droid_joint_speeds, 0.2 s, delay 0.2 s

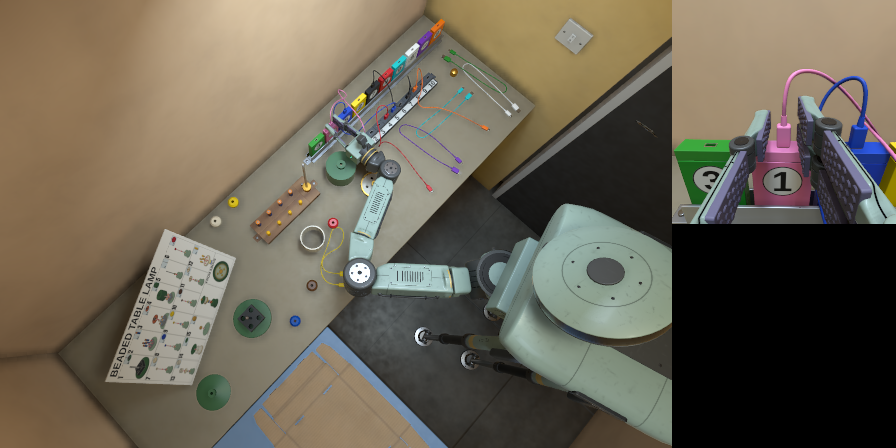R joints -34 88 102 116 9 -68 79, 859 -236 133, 97 -26 -4, -26 -97 1, 24. Torso joints 610. Base. Camera 552 328 1440, 10 -21 -97, -87 -49 1

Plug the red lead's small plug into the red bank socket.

[-0.18, 0.14, -0.10, 0.49, -0.38, -0.25, 0.17, 0.80, 0.001, 0.000, 0.000, 0.00]
